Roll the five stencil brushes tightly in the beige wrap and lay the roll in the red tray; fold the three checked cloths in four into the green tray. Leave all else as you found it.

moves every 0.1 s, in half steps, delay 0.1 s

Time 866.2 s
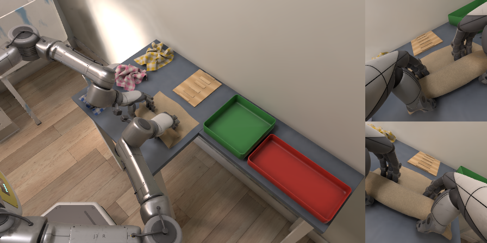C556 R465738400491598520572493569059t512513634i525588635m507589635r488589631e473693285 L445738419520598491430508429059t512487634i525412636m506411635r489411631e347664451

R492498493 L492498493
R492498493 L492498493
R492498493 L492498493
R491498495 L493498495
hold
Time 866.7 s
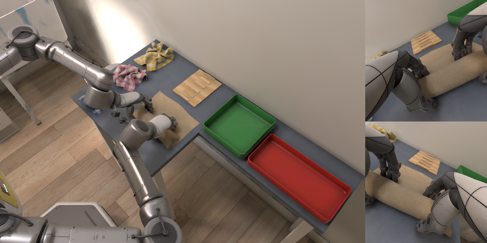C556 R463738398491598520572493569059t512513634i525588635m507589635r488589631e473694284 L444738418520598491429508430059t512487634i525412636m506411635r489411631e347664451

L496498499
hold
hold
R500498500 L500500500497502501500
R500500500497500503500 L499502502497502503500
R499502502494500504500 L499502502494502504500
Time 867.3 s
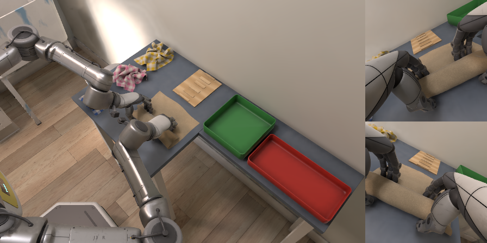C556 R463738398490598520572493569059t512513634i525588635m507589635r488589631e473694284 L444738418519598490429506430059t512487634i525412636m506411635r489411631e347664451

R499502502494498504500t500502500i500499500r500499500 L499502502494502504500t500499500i500501500m500501500r500501500
R499502502497498503500t500501500m500499500 Lt500497500r500504500
R502500501t500502500 L499500502499500502500t500499500r500502500
R502498501499500502500t500502500i500497500m500496500r500497500 L502500501t500497500i500503500m500503500r500502500
Rt500504500i500498500m500499500r500494500 L501500503t500496500m500501500r500504500
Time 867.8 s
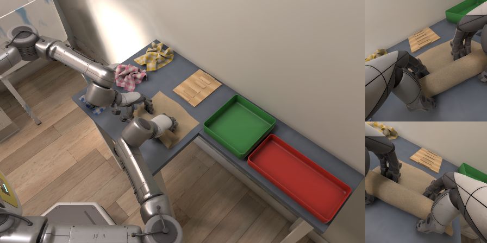C556 R463739398487598517572498569057t513515634i525587635m507588635r488589631e473692285 L444739418516598487428502430056t513485634i525413636m506413635r489414631e347664451

R501500503t500500501i500499500r500498500 L501500503t500491499i500505499m500502499r500505500
R501500503t500502500i500497500m500498500r500498500 L501500503t500491499i500505500m500503500r500505500
R501498503t501503500i500496500m500496501r500498500 L501498503t500492499i500505500m500503500r500504500
R501498503t501504500i500495500r500496500 L501498503t500493499i500504500m500503500r500504500
R501500503t501504500i500496500m500495500r500496500 L501500503t500493499i500505499m500503500r500505500
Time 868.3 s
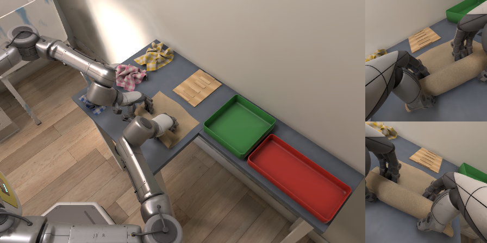C556 R464739399487598516572498569048t513519634i525582636m507583635r488583631e473692286 L445739419516598487428502430045t514479634i525418636m506417635r489418632e347663451

R501500503m500499500r500495500 L501500503t500492499m500503500
Rt501509498i499495499m500498499r500495500 Lt500492499r500502499
Rt501510498i499494499m500498499 L500500500t500491499r500503499
Rt501510498 Lt500491499i499504500
Rt501510499 Lt500491499r500501500
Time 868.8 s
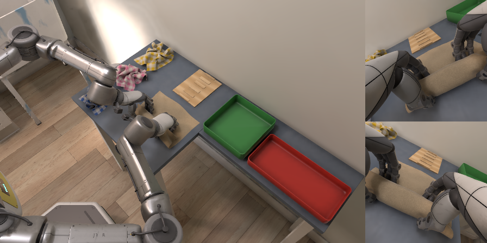C556 R465739400487598516572498569046t514520634i525581635m507582635r488578631e473692286 L445739419516598487428502430044t514479634i525419635m506419635r489419631e347663451

Rt501509499 Lt500491499m500502500
Rt501509499 Lt501491499
Rt501509499 Lt501491499i500505499
Rt501509499 Lt501491499m500503499
Rt501509499 Lt501491499
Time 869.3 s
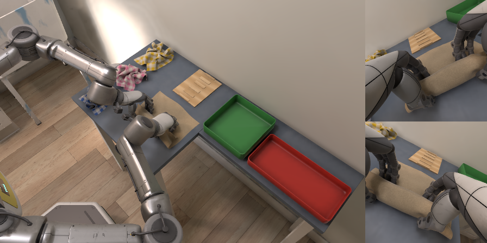C556 R465738400487598517572498569045t514520634i525580635m507582635r488578631e473692286 L445739419516598487428502430043t514479634i525420635m506419635r489419632e347663451

Rt501509499 Lt501491499
Rt501509499 Lt501491499
Rt501509499 Lt501491499
R497500501494500504500t501509499 L500500500494502504500t501491499
R499498502489498511500t501509499 L501498503489502511500t501491499
R500496504486496514500t501509499 L503494503486504514500t501491499
R503496503484494515500t500509499m500497500 L503494503484506515500t501491499r500502500
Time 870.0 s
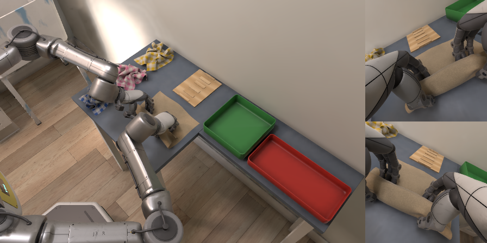C556 R465738400481598511571506570044t514522634i525580635m507582635r488578631e474689288 L446738420509598481427494432043t514478634i525420635m506419635r489419631e348663451

R502496505484494515500t500507499 L503494503484506515500t500492499
R500496504484496515500t500506499 L503494503484504515500t500493499m500502500
R501494503484496515500t500506499 L504494501484504515500t500495499
R503494503484494515500t500506499e503472531 L503494503484504515500t500497499i500502500
R502494505486494516500t500504500i500497500 L503494503484504515500t500498500
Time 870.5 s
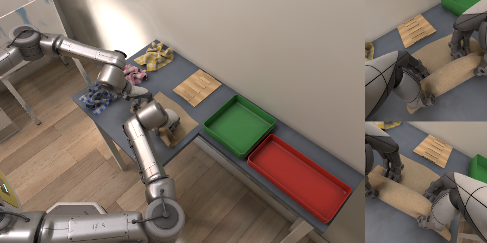C556 R465737400467594495565526571040t514524634i524579635m507580635r488577631e476682294 L446737420494594467427474437038t514475634i525421635m506421635r489421631e350663450

R502494505486496516500t500503500 L503494503484506515500r500501500
R502494505484496515500 L503494503484506515500t500501500
R503494503484496515500m500499500 L502494505486504516500t500501500
R502492505486496516500t500499500 L502496505486504514500
R504494506486496516500t499495500i500503500m500501500r500504500 L503496503486504514500t500502500i500499500m500499500r500498500
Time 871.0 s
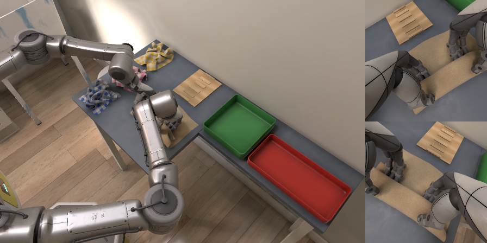C556 R466736401454587481557545569035t515526634i524576635m507579635r488577631e476678302 L447736421480587455429455445037t514475634i525422635m506421635r489422631e354666447

R504494506484494513500 L503496503484504515500t499503500i500498500
R503496503488496510500 L501496503488504510500
R500496500 L499498502496502505500
hold
hold
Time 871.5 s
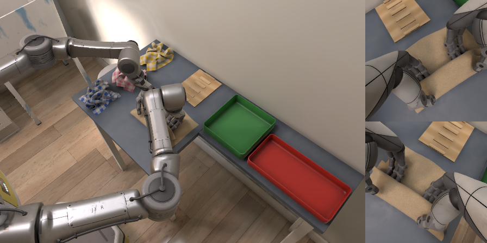C556 R466735402448581474551555566042t514522634i524579635m507580635r488580631e475676308 L447735421472581449432445451041t514478634i525420635m506421635r489420631e358668444

hold
R498498499 L498498499
hold
hold
R498496499 L498496499
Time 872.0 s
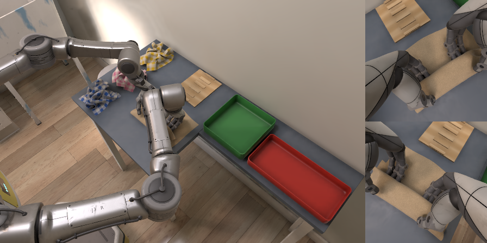C556 R466735401448581474552555566042t514522634i524579635m507580635r488580631e475676308 L447735421472581449432446451042t514478634i525420635m506421635r489420631e358668444

R498492499 L500492500
R496492499501500498500 L496492499
R493494495503500497500 L493494495501500496500
R491498490503502497500 L490498492504498495500
R489498489504502495500 L489498489504498495500
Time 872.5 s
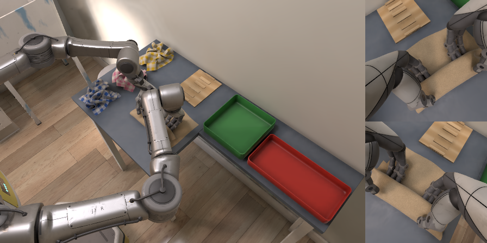C556 R465734400449582475553553566042t514522634i524579635m507580635r488580631e475676306 L447734420474583450431448449042t514478634i525420635m506421635r489420631e356667445

R491498490504502495500 L489498489503498497500
R490500492503502497500 L488498491503500497500
R490500492503500497500 L488500491504500495500
R489500489504500495500 L489500489504498495500
R489498489506502496500 L491498490504498495500
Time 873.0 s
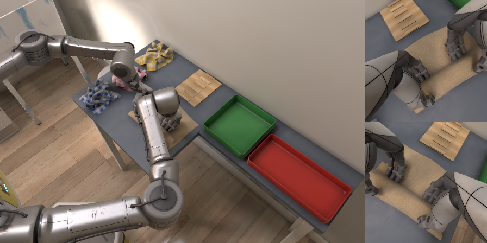C556 R464734399452585478555549568042t514522634i524579635m507580635r488580631e476677302 L445735418477585453430452447042t514478634i525420635m506421635r489420631e353666447

R489498489506502496500 L491498490
R490498492 L488498491503500497500
R490500492503500497500 L488500491504500495500
R490500492504502495500 L490498492504498495500
R489500489504502495500 L488500491503498497500
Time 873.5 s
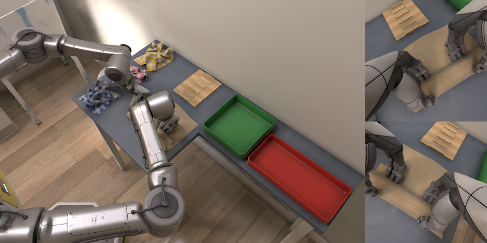C556 R462735397455588482558544569042t514522634i524579635m507580635r488580631e476678298 L443735416481587455429456445042t514478634i525420635m506420635r489420631e351665449

R489498489503502497500 L489498489503498497500
R489498489503500497500 L489500489506500496500
R490500492504500495500m500500501 L491498490506500496500
R490500492504502495500 L490498492504498495500
R488500491503502497500 L490498492
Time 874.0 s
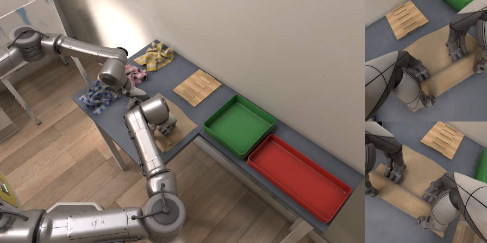C556 R460735395458590486560539570042t514521634i524579635m507580635r488580631e477679294 L441735414485590459428461442042t514478634i525420635m506420635r489420631e349663450

R489498489503502497500 L488500491503500497500
R492498493503500497500 L492500493503500497500
L495498496
hold
hold
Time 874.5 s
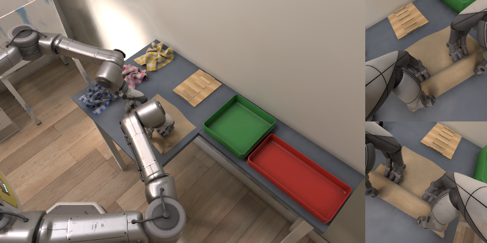C556 R459735394460591488561537570042t514521634i524579635m507580636r488580631e477680292 L439735413486591460428464442042t514478634i525420635m506420635r489420631e348663451

L500498500
R499496502i500501500 L500496500m500499500r500499500
R501492503499500502500 L501490503499500502500
R503488503 L503486503
R503482503 L503480503
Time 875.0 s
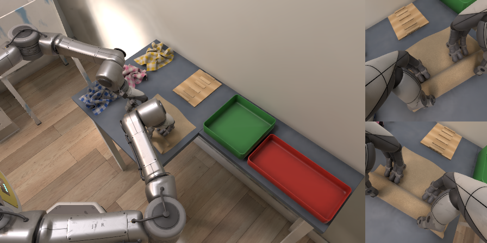C556 R459734394459590488561537570043t514521634i525580635m507580636r488580631e477679293 L440734414486590460428463442042t514478634i525420635m506420635r489419631e348662451

R503476503 L503476503
R502474505501500498500 L502474505501500498500
R506474507501500496500i500499500 L504476508503500497500m500501500
R514478509503498493500 L510478512508502495500t500497500i500501500r500501500
R521482512507496488500t500501500m500499499r500499500 L519482518512504492500t500499500i500500501
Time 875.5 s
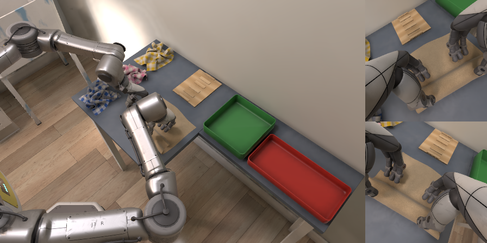C556 R461728396461591488562535570042t514521634i524580635m507580636r488580631e477676294 L442728416487592462427466441041t514478634i525421635m506420635r489419631e349659451

R528488517510496485500t500503500i500499500m500498499 L525488524515504488500t500498500
R534490519511496481500t500506499i500497499m500497499r500498500 L529492530519504488500t500495499i500503500m500502500r500502500
R535494521512494479500t500501500i500499500m500499500 L529494532519506488500t500501500i500502499m500499500
R535496520512494479500t500502500i500499500e499502502 L529496530519506488500t500497500i500504499m500501500
R532502518513494483500t500498501i500501501m500500501e499506504 L526502529518504487500t500502501i501500500
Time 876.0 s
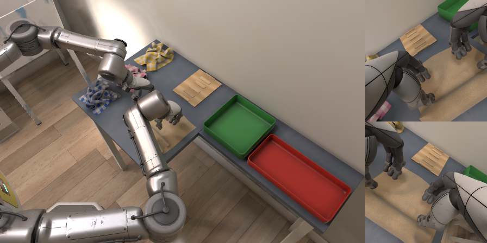C556 R471727401477597496563518576037t514525634i524578635m507578635r488578631e477676294 L450727424495597477421482441037t514475634i525423635m506421635r489422631e351656449

R527506519512496485500t500501500e497510501 L524506526515504488500t500499500i500501500m500501500
R524514515510496485500t500505500i500497500m500498500 L521512523514504490500t500502500i500499500m500501500
R523514517509496486500t500501500i500498500m500499500r500499500 L520514520514504490500t500501500
R522516517509496486500t500499500 L518516520512504490500t500498500i500501500
R520516514509496488500 L518514520512504492500t500493499i500503500m500501500
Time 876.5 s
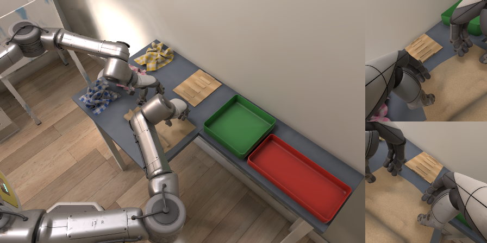C556 R479731407490599504560502580035t514526634i524576635m507577635r488578631e477679294 L457731431504599490418498443036t514475634i525424635m506422635r489422631e353657448

R517516513509498488500 L515516518511502493500t500499500i500499500m500500501
R515514510506498489500 L512514513509502493500t500502500i500499500m500501500r500501500
R510516508 L509516510507502494500m500501500
R504514506503498497500 L506514507
R501514503503500499500 L502514505
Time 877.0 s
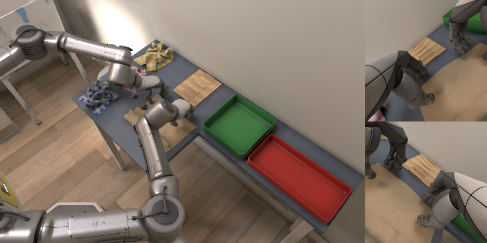C556 R483735409496600508559496581036t514525634i524576635m507577635r488577631e476683295 L461735435508600496417504444036t514475634i525423635m506423635r489423631e355660447

R500514500 L499512502
R499512502 L498512499
R499510502 L498512499
R500508500 L499510502
L499506502
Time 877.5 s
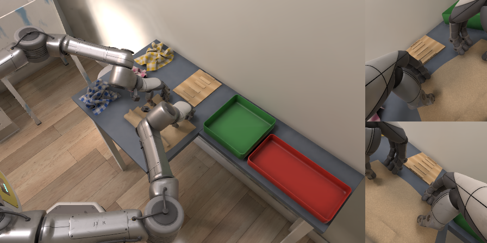C556 R483738410496600508559496581036t514525634i524576635m507577635r488577631e475685295 L461738435508600496417504444036t514475634i525423635m506423635r489423631e355662446

R498500499
hold
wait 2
R498500499 L496500499
R497504497 L495502496
R495508496 L495504496
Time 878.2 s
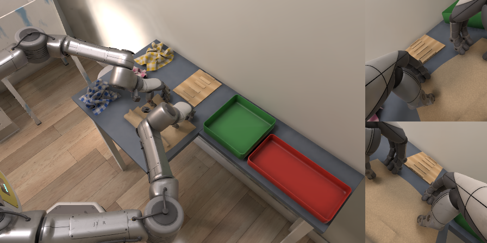C556 R483739410496600508559496580036t514525634i524576635m507577635r488577631e475686295 L461739435508600496417504444036t514475634i525423635m506423635r489423631e355663446

R493508495 L495506496
R493510495 L495506496
Rt499497501 Lt500501501
R498508499 L498506499t500499500r500503500
Rt499495502 L498508499t500495500i500503500m500502500r500505500
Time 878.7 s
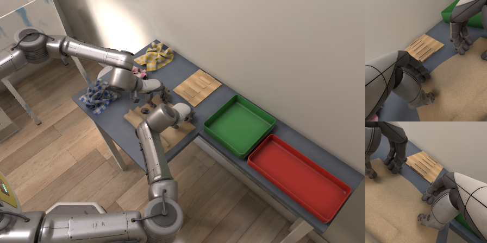C556 R483739409496600508559496581033t515527633i524576635m507577635r488577631e474686295 L461739434508600496417504444033t515473633i525423635m506423635r489424631e355663446

Lt499503501i500500501m500500501r500499500
Rt499494501 L498506499m500499500
R498508499 Lt499506501i500499500m500499500
Rt499493501 Lt499506501
R496506499t499493501 Lt499507501
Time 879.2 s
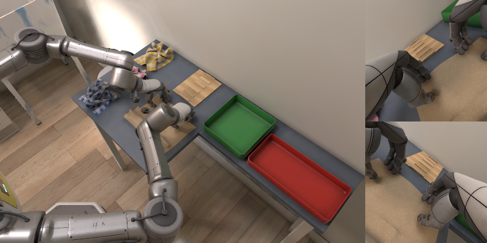C556 R483739409496600508559496581034t515526634i524576635m507577635r488577631e475686295 L461739434508600496417504444033t515472634i525424635m506423635r489423631e356663446

Rt499493501
Rt499493501 Lt499507501
Rt499493501 Lt499508501
hold
Lt499508501
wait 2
R499508497
Lt499506501
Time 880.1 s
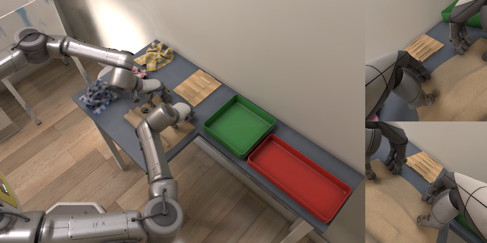C556 R482739409496600508559496581036t514524634i524576635m507577635r488577631e475686295 L461739434508600496417504444036t514476634i525424635m506423635r489423631e356663446

hold
R499510497t499494500
Lt499505501
Rt500498500r500499500 Lt500501501i500501500m500501500r500502500
Rt500504500i500497500m500498500r500495500 L497508501t500498500r500504500
Rt501510499i500494499m500497499r500494500 Lt501492498i500504499m500502499r500506500
Rt501515497i500492498m500496499 Lt501487497i499507499m500504499r500506500
Rt501514497i500493498m500496499r500497500 Lt500499500i500501500m500502500r500499500
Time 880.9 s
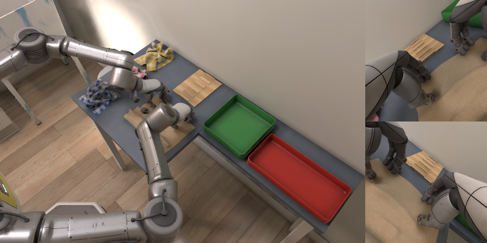C556 R482739409496600508559496580024t516532633i524571635m507574635r488572631e474686295 L460739434508600496417504444027t515470633i525428635m506426635r489428631e356663446

Rt500509498m500496499r500497500 Lt499502501m500500501r499500500
Rt499503500i500498500 Lt499498500i500501500m500501500r500502500
R496506499t499498501i500500501m500499501r500497500 L496506499t500493499i500505499m500502500r500504500
Rt498496501i500501501 Lt500494499
R498508499t498494502r500497500 Lt500497500r500502500
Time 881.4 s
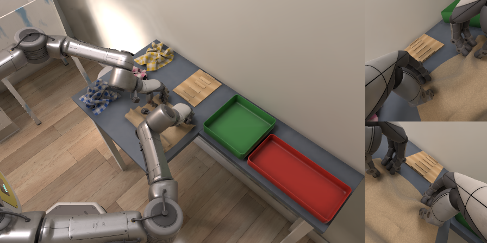C556 R483740409496600509559495580013t517539632i525567634m507570633r488568631e474687294 L461740434508600496417504444017t517463632i525432634m506429634r489431631e355663446

R498508499i500501501 L498506499t499502501i500500501r500502500
Rt498494502i500502501m500501502 L498508499t499504501i500499501r500502500
Lm500501501r500502500
Rr500499500 Lr500502500
Rt499494502m500501501 Lt499505502i500499500
Rt499494502r500501501 Lm500499501r500499500
Rt499493502i500501500r500504501 Lt499505502m500499501r500496500
R498508499r500506500 Li500499501r500495500
Rt499494502i500499500m500500501r500503500 Lt499505501i500500501m500501500r500498500
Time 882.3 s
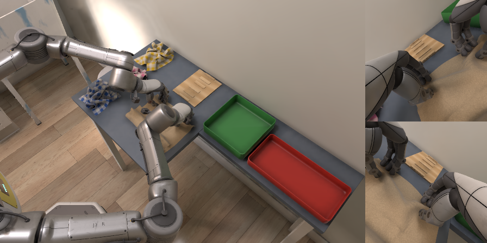C556 R483740409496600509559495580016t517538633i525570635m507569634r488568632e474687295 L461739434508600496417505444017t516463633i525431635m506430635r489432631e356663446

Rt499498501i500498500m500501501r500498500 Lt499501500i500501499r500503500
R497508497t500503500i500495499m500500501r500495500 Lt500496500i500504499m500502500r500505500
Rt500503499r500495500 L496508499t500495500i500504499
Rt500503499i500496499m500499500 Lt500494499i500504499m500502500
Rt500504499i500497499m500498500r500498500 Lt500493498i499505499m500503500r500502500
